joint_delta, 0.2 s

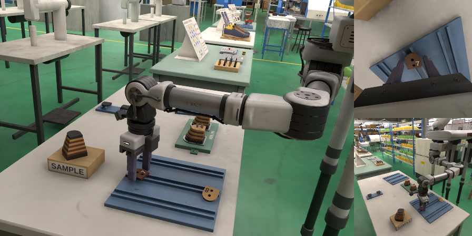R joints -87 89 91 90 91 88 7, 654 376 31, 0 -1 -100, -17 -99 1, 52. Torso joints 612. Base. Camera 345 1025 494, 29 -87 -39, -93 -35 8

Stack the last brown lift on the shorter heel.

R500500499500500500500479 B500500500
